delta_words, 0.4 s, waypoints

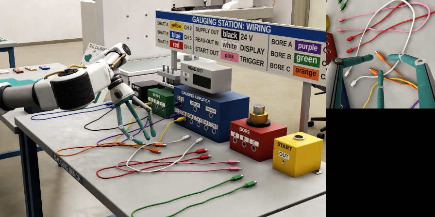R -59 547 1503, 50 82 -27, -73 57 38, 43, tips 0 -28 200, 24 14 200, -25 14 199. Base. Camera 1447, 0 28 96, 100 1 0

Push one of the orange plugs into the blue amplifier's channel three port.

R right 18 down 27 near 9 tipnear 1 cw 7 tipright 2 close 15t500509500i492495500m506497500 B500500500
